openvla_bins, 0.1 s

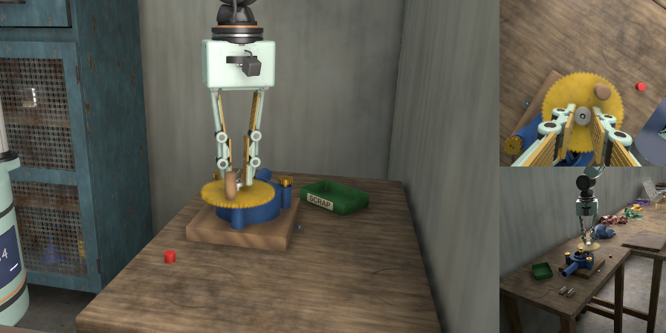R -23 10 847, -1 95 30, -98 6 -20, 25. Base. Camera 407, 1 -95 -30

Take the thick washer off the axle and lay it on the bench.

126 115 120 128 128 128 0 128 128 128
